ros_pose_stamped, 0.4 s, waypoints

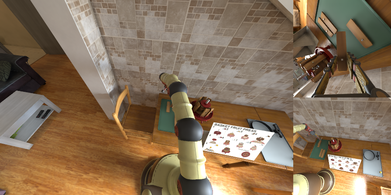R 743 -48 881, -26 -55 -79, 65 50 -57, 35. Base. Camera 57 200 1749, 61 5 -79, 9 -100 0
pose: {position: {x: 0.7429, y: -0.0475, z: 0.8808}, orientation: {x: -0.380, y: -0.866, z: 0.324, w: 0.011}}
gripper: {position: 0.0347}
base: {forward: 0.0000, left: 0.0000, turn_left: 0.000}

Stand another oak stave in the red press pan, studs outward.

pose: {position: {x: 0.7380, y: -0.1249, z: 0.9297}, orientation: {x: -0.560, y: -0.676, z: 0.451, w: -0.162}}
gripper: {position: 0.0252}
